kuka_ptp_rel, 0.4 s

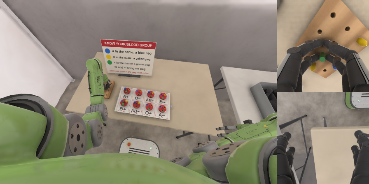R joints 60 -27 80 56 126 140 -24, 270 -527 110, 0 0 -100, 1 100 0, 126, tips 18 -74 147, 18 74 147, -18 74 147, -18 -74 147. L joints 21 14 20 74 129 137 54, 517 359 40, 0 0 -100, -58 81 -1, 0, tips 18 7 147, 18 -8 147, -18 -15 147, -18 14 147. Torso joints 732. Base. Camera 97 10 762, 49 8 -87, 16 -99 0

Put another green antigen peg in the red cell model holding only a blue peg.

L: PTP_REL {A1 0.03, A2 -0.38, A3 1.55, A4 0.11, A5 -1.74, A6 2.41, A7 -1.76}
L: SET_thumb({thumb_x 0.0, thumb_y -7.1, thumb_z -4.7})
L: SET_index({index_x 0.0, index_y 11.6, index_z -6.7})
L: SET_middle({middle_x 0.0, middle_y 16.9, middle_z -6.2})
L: SET_ring({ring_x 0.0, ring_y -15.2, ring_z -6.6})
